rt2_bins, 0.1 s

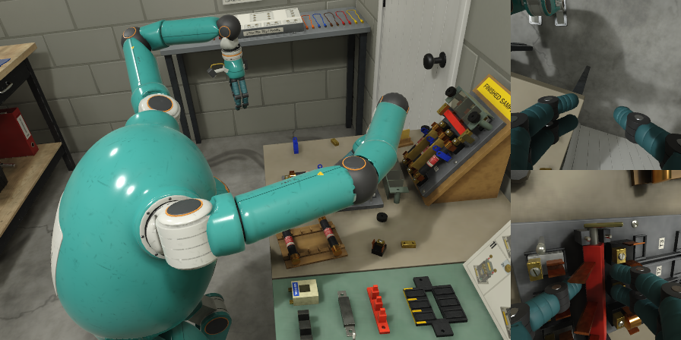R 534 9 49, -37 10 -92, -89 26 38, 27, tips 0 -23 145, 12 21 146, -12 22 147. L 333 396 169, -1 0 -100, 0 100 0, 34, tips 0 26 145, 12 -25 147, -12 -25 147. Base. Camera 82 -790 772, 18 79 -59, 95 -30 -11

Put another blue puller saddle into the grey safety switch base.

0 131 129 133 123 110 128 187 128 128 128 128 128 128 128 128 128 128 128 128 128 128 128 185 128 128 128 128 128 128 128 128 128 128 128 128
